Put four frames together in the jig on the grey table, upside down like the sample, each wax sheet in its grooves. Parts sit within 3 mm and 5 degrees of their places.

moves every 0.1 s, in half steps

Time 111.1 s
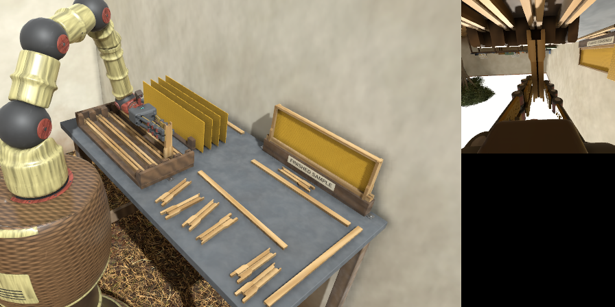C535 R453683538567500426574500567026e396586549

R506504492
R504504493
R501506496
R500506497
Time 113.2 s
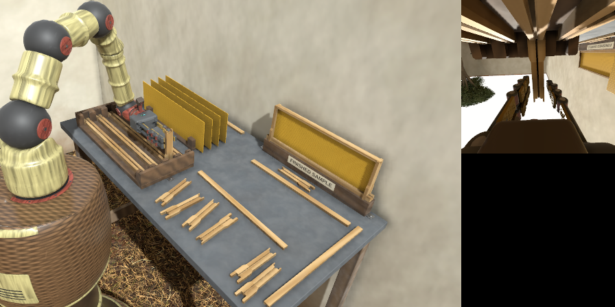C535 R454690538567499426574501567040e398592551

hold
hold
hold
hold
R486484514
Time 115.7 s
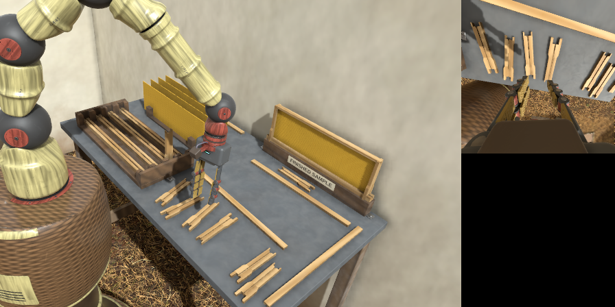C535 R493690464490599489581502441043e427545467

R541546427527534476500
R522550456516520485500
R506544486
R497528503
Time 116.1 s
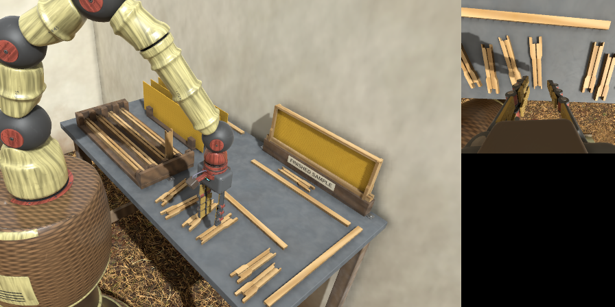C535 R498701456499600501573502432043e432549458

hold
R496496501499500499500
R496496499
hold
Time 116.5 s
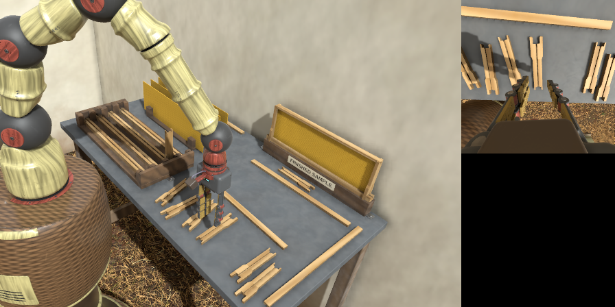C535 R498701457499600500573501432043e432549459

hold
hold
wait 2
R496496499
hold
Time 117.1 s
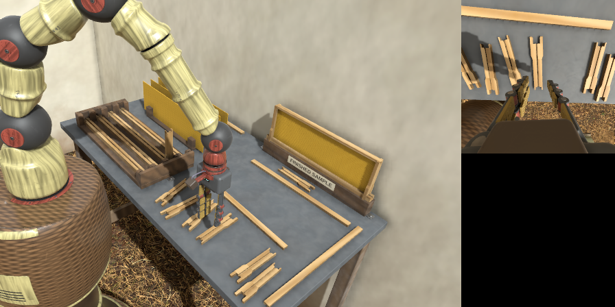C535 R498701457499600500573501432043e432549459

hold
hold
R497520500
R497544500
R496558499
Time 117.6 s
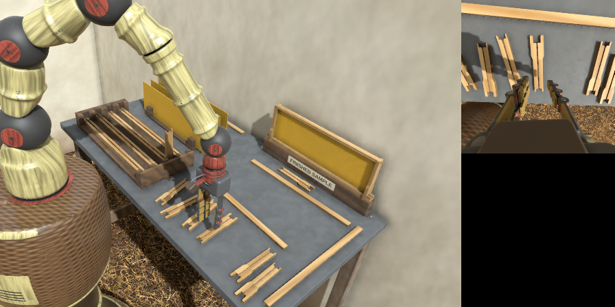C535 R497706457499600500573501432043e436552459

R499554499
R497542497
R496530499500500500479
R497514500
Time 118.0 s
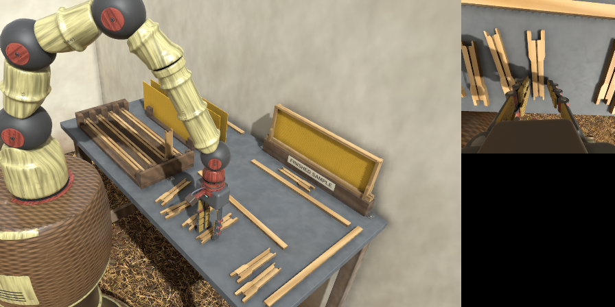C535 R497716457498600500573501432043e441558459

R499504499
hold
hold
hold
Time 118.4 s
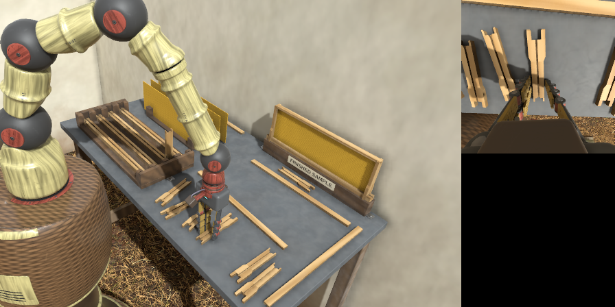C535 R497717457499600500573501432029e442559459

R499496499501500499485
hold
hold
hold
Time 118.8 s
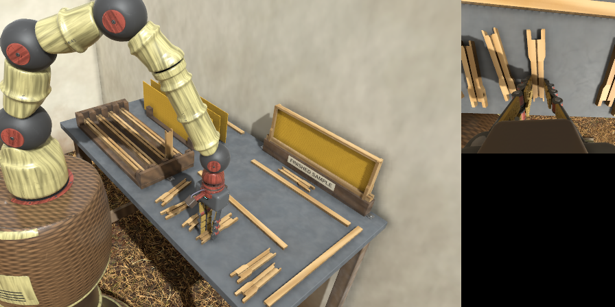C535 R497717457499600500573501432026e442559458

hold
hold
R497472500
R497444503499498501500
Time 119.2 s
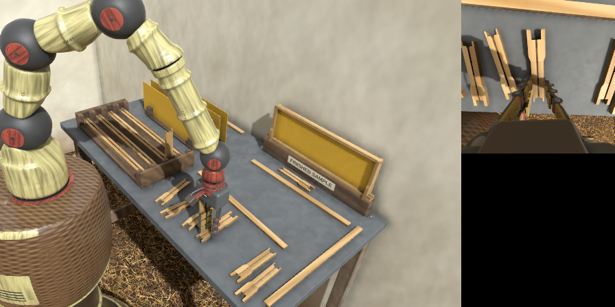C535 R498714457499600500573501432026e441557458

R500414517494492506500
R499400537489486511500
R506402564479478515500
R509416586471468519500
